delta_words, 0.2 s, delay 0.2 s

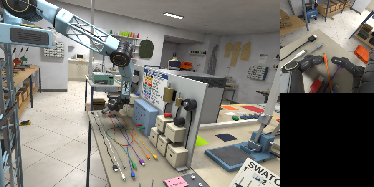R -259 529 1368, -63 63 45, 46 -17 87, 24, tips 0 -25 158, 30 125 157, 0 22 160, -30 125 157. Base. Camera 565, 3 24 97, 99 -11 0

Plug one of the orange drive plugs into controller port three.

R left 2 down 14 away 3 tipaway 1 ccw 8t500499500i500500500m500500500 B500500500
